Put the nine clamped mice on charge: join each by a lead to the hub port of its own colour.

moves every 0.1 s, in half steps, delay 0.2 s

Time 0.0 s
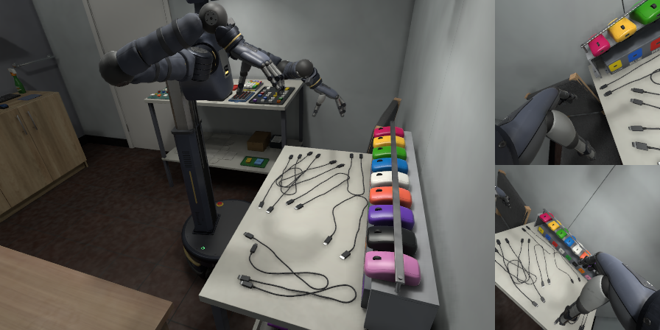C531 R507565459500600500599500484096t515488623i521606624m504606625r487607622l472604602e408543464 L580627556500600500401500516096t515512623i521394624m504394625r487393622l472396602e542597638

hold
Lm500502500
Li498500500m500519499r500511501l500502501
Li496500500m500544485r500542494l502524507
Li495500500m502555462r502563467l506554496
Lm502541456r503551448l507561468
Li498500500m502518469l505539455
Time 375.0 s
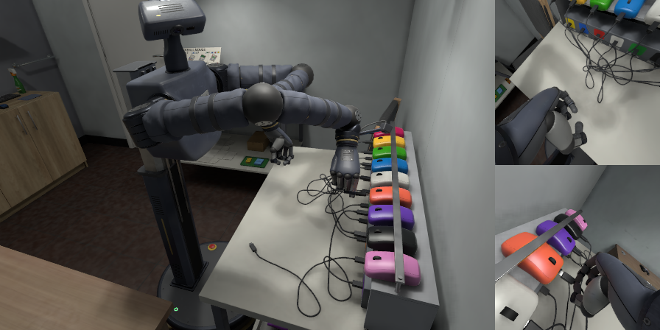C531 R567634420504599490470491405000t517538607i519551609m506545563r490543556l478542551e507559412 L521635467483587453433455441010t517470607i518435608m506456574r490460566l479461559e549581543

R499500496516500495500
R499500497514500496500
R500500500508500496500
hold
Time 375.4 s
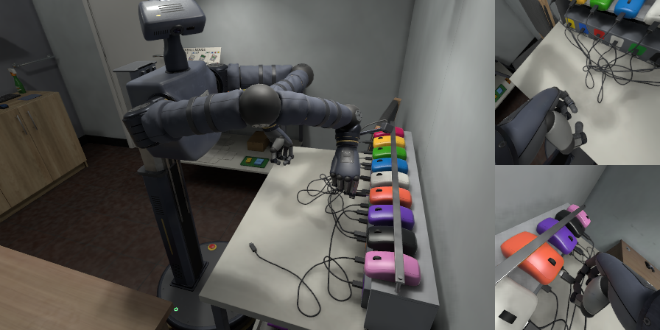C531 R567634419507600499470501405000t517538607i519551609m506545563r490543556l478542551e506558408 L521635467483587453433455441010t517470607i518435608m506456574r490460566l479461559e549581543

hold
hold
R501500498
R503500499
R503500499
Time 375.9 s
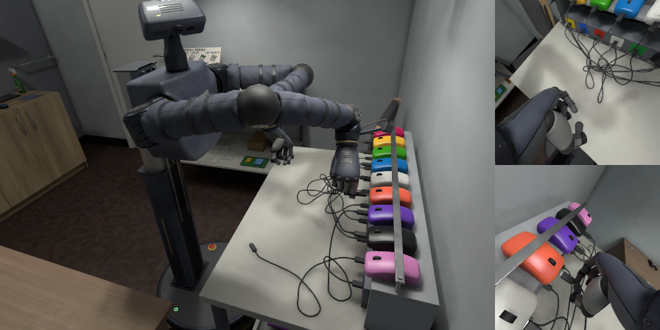C531 R567634420508600501470503405000t517538607i519551609m506545563r490543556l478542551e505558406 L521635467483587453433455441010t517470607i518435608m506456574r490460566l479461559e549581543

R503500499
R503500499
R504500499
R505498497t501510494i502490493
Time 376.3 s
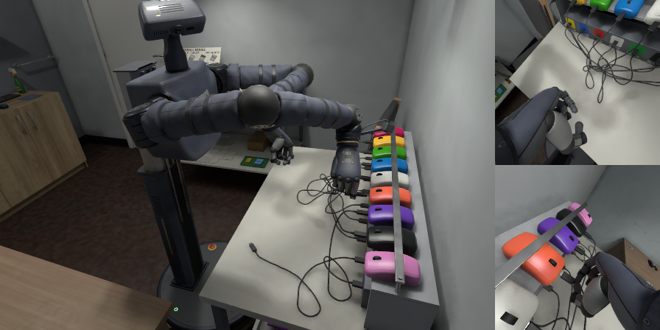C531 R567634419508600501470503405000t517538607i519551609m506545563r490543556l478542551e505558406 L521635467483587453433455441010t517470607i518435608m506456574r490460566l479461559e549581543

R505498497t502512493i503488492
Rt502514492i503487490
R505500497t502516491i503485489
Rt503517489i504484487
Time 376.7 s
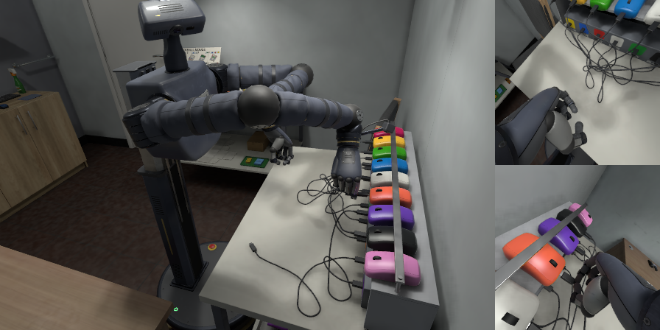C531 R568634419508600501471503404000t517538607i519551609m506545563r490543556l478542551e505559407 L521635467483587453433455441010t517470607i518435608m506456574r490460566l479461559e549581543

Rt503519488i504482486
hold
R508500496
R510500495
hold
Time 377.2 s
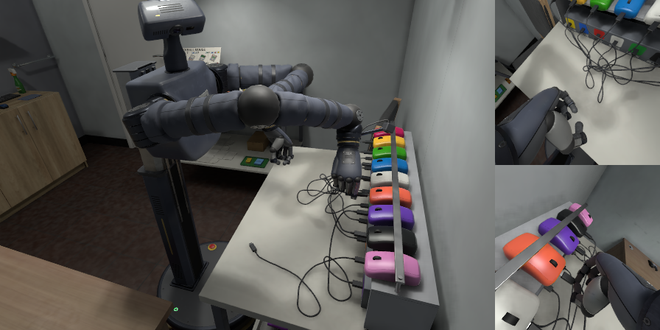C531 R568634419508600501471503404000t517538607i519551609m506545563r490543556l478542551e506559407 L521635467483587453433455441010t517470607i518435608m506456574r490460566l479461559e549581543

R508498494
R508500496
R508500496
hold
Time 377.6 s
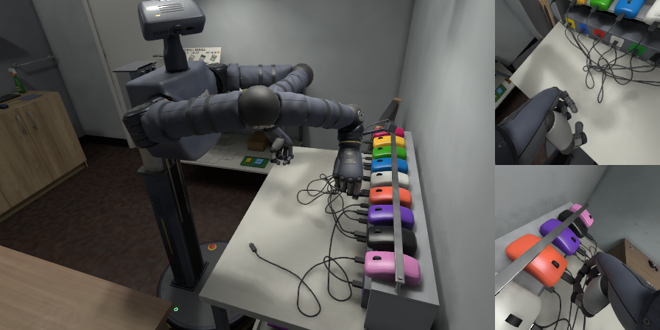C531 R569634419508600501471503404000t517538607i519551609m506545563r490543556l478542551e506559407 L521635467483587453433455441010t517470607i518435608m506456574r490460566l479461559e549581543

hold
hold
R503500497t503516489i504485487m500500501r500499501
R501500498t502507496i502495494m500499505r500498503l501498503
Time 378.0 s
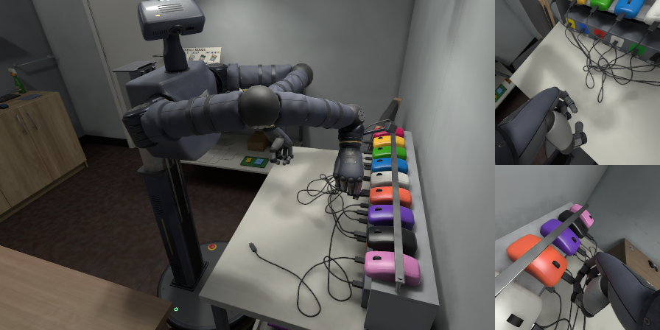C531 R569634419508600501471503404000t517538607i519551609m506545563r490543556l478542551e506559407 L521634467483587453433455441010t517470607i518435608m506456574r490460566l479461559e549581543

R500500500t501496499i499508498m500499510r500499505l501498506
R498496499t500492500i498512499m500500508r500498505l501498507
R489480501t500490501i497513500m500500506
R472464502t500494501i498507501m500500503r500500502l500499503
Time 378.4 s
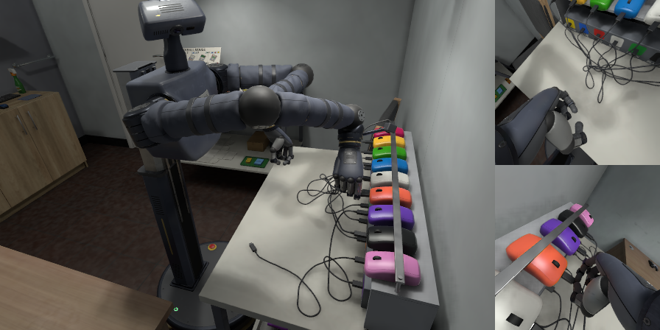C531 R569634419508600501471503404000t518538606i521554608m506543568r490542559l478540554e506559407 L521635467483587453433455441010t517470607i518435608m506456574r490460566l479461559e549581543

R447458483500496500500t500498500r500500502
R425462460499492502500i500499500r500500502
R414472441499490502500r500500502
R410482432500486500500r500500502
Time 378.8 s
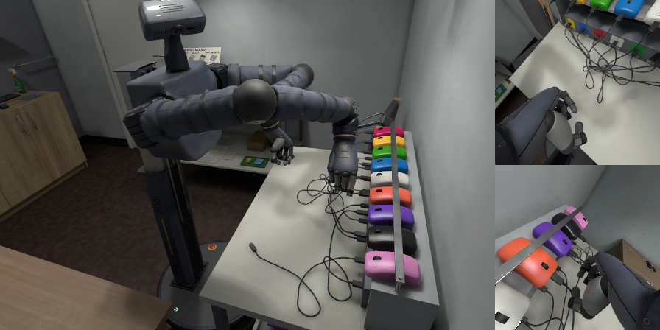C531 R563628418509600501472503404010t518529607i517565608m507543574r490541563l478539559e502553402 L521635467483587453433455441010t517470607i518435608m506456574r490460566l479461559e549581543

R406494433500476500500
R403506436499462502500
R400520444497448501500
R402530452498434499500e376538402
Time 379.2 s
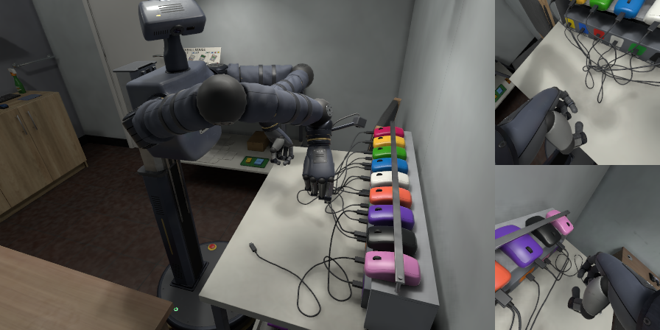C531 R543623404509600501484503401009t518529606i518564608m507543574r490541565l478539559e486545383 L521635467483587453433455441010t517470607i518435608m506456574r490460566l479461559e549581543

R409540463498426499500e362580400
R417546472498422499500e350598417
R428546482499420497500e338598441
R440546492499418497500e335592465
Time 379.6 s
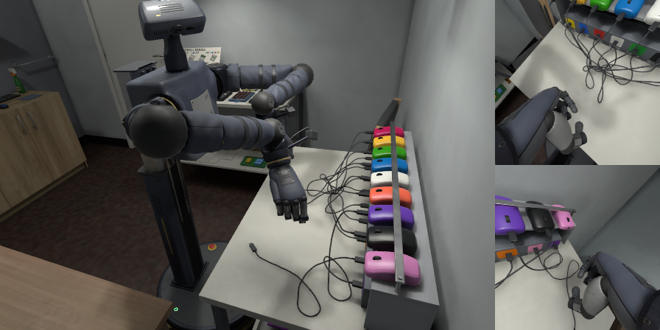C531 R523630394508600504530501405009t518529606i518564608m507543574r490541565l478539559e459553362 L521635467483587453433455441010t517470607i518435608m506456574r490460566l479461559e549581543

R448546498497420497500e345576487
R457548503499420496500e363556507
R466550508501420496500
R472550510501420496500
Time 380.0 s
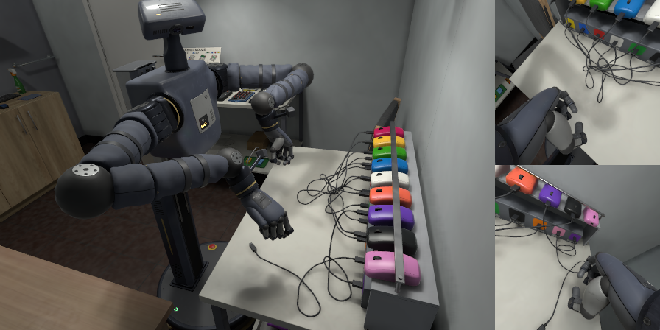C531 R509640391506600507579500439009t518529606i518564608m507543574r490541565l478539559e425572353 L521635467483587453433455441010t517470607i518435608m506456574r490460566l479461559e549580543

R474548511501424498500
R478542510501432498500 L500500500
R484534510501444496500
R487526507501456496500
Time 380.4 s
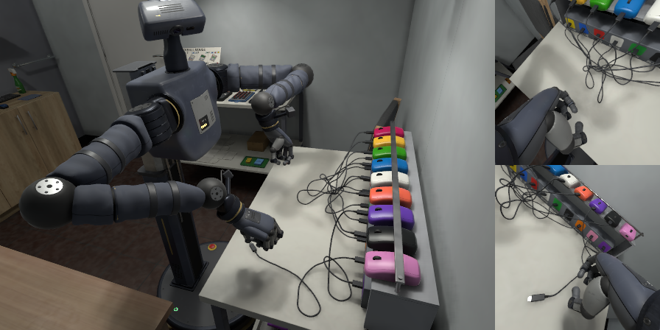C531 R502650394503600510600498494009t518529606i518564608m507543574r490541565l478539559e407578356 L521635467483587453433455441010t517470607i518435608m506456574r490460566l479461559e549581543

R492516504501474498500
R497506501500490500500
hold
hold
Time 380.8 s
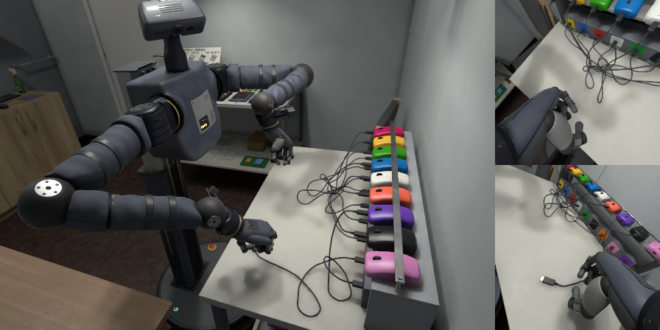C531 R499656396502599511596496527009t518530606i518564608m507543574r490541565l478539559e406578357 L521635467483587453433455441010t517470607i518435608m506456574r490460566l479461559e549581543

R496510511500498500500
R492520525500496500500
R492530531500496500500
R493536529500496500500
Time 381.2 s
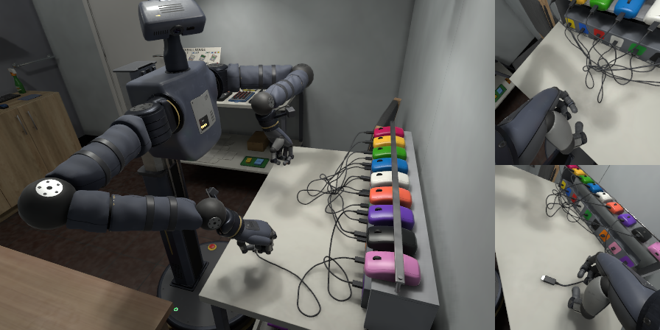C531 R498657396501599511596496528009t518530606i518564608m507543574r490541565l478539559e407578356 L521635467483587453433455441010t517470607i518435608m506456574r490460566l479461559e549581543

R494536519
R498532506
R500526500
R500520500
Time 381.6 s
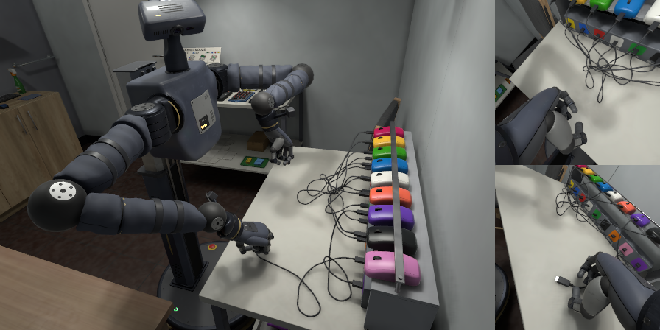C531 R497664402501599511595496531009t518530606i518564608m507543574r490541565l478539559e412579355 L521635467483587453433455441010t517470607i518435608m506456574r490460566l479461559e549581543

R499518502
R500516500
R498514499
hold
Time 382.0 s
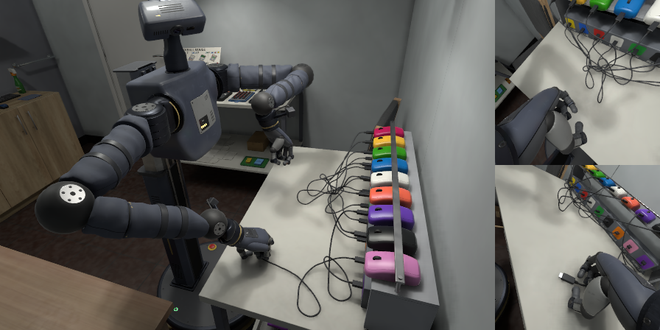C531 R497669402501599511595496531009t517530606i518564608m507543574r490541565l478539559e416580354 L521635467483587453433455441010t517470607i518435608m506456574r490460566l479461559e549581543

hold
Rt501502503i501496501
Rt500503503
Rt500503502i500496501
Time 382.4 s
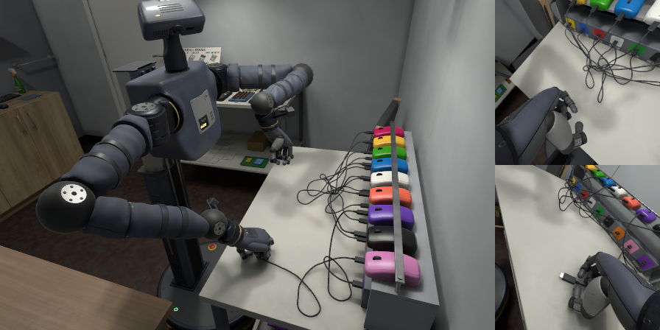C531 R497669403501599511595496531008t517531604i518564607m507543574r490541565l478539559e416580354 L521635467483587453433455441010t517470607i518435608m506456574r490460566l479461559e549581543

Rt501503502i500495501
Ri500495500
Rt501502502
Rt500502502i500496501
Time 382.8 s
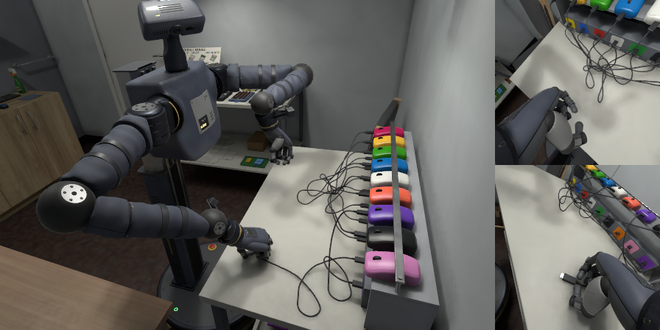C531 R497669403501599511595495531003t517533605i518559607m507543574r490541565l478539559e416580354 L521635467483587453433455441010t517470607i518435608m506456574r490460566l479461559e549581543

Rt500498502i500500501
Rt501504499i501494498m500500499r500500499l501500499
R499512496t501511495i502488493m500500497r500500497l501501498
Rt502516492i503485490l501501497
